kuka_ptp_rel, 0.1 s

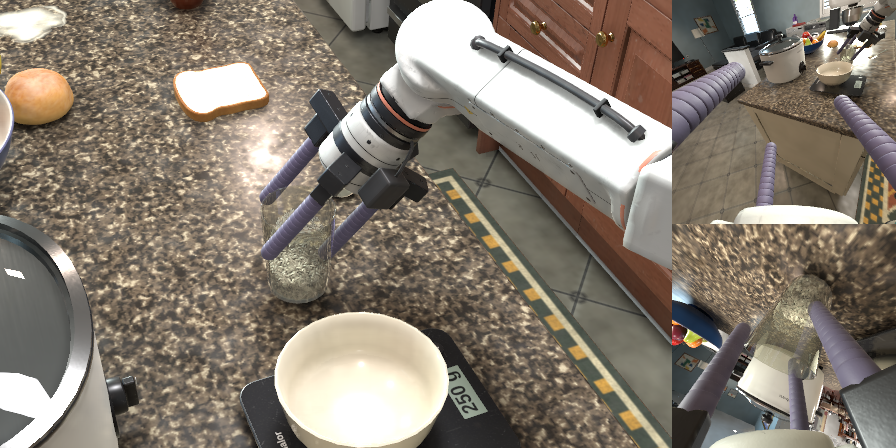R joints 98 -10 -81 94 141 -82 40, 660 -614 86, 56 -18 -81, -77 25 -59, 78. L joints 101 61 75 127 0 12 86, 609 32 228, 57 -81 -12, -82 -57 0, 116. Torso joints 733. Camera 902 76 735, -29 -69 -66, -92 38 1

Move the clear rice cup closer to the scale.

R: PTP_REL {A1 1.24, A2 -0.72, A3 1.48, A4 2.14, A5 -0.53, A6 0.86, A7 -2.10}
R: GRIP(77.0)
L: PTP_REL {A1 0.00, A2 -0.08, A3 -0.01, A4 -0.07, A5 0.01, A6 0.01, A7 0.00}
